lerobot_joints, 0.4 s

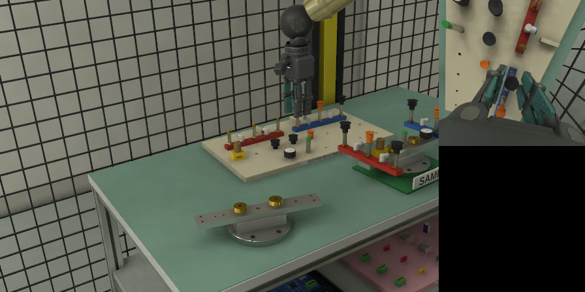R joints 116 29 36 81 -55 -58 -30, 875 -265 82, -1 1 -100, 87 -49 -1, 33. Torso joints 643. Base. Camera 299 936 570, 53 -75 -41, -83 -55 -7
{"j1.pos": 116.2, "j2.pos": 28.9, "j3.pos": 36.4, "j4.pos": 80.8, "j5.pos": -55.3, "j6.pos": -58.3, "j7.pos": -30.0, "grip.pos": 29, "t1.pos": 643.1, "forward.pos": 0.0, "left.pos": 0.0, "turn_left.pos": 0.0}

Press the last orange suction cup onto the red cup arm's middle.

{"j1.pos": 116.5, "j2.pos": 29.2, "j3.pos": 36.9, "j4.pos": 80.9, "j5.pos": -55.6, "j6.pos": -59.0, "j7.pos": -29.8, "grip.pos": 29, "t1.pos": 643.0, "forward.pos": 0.0, "left.pos": 0.0, "turn_left.pos": 0.0}
